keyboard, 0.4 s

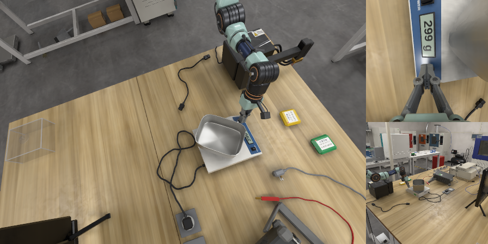R 167 699 295, -15 94 -30, -92 -24 -30, 0. Base. Camera 766, -13 91 39, 99 14 0

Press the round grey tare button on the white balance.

> a4 f7 s2
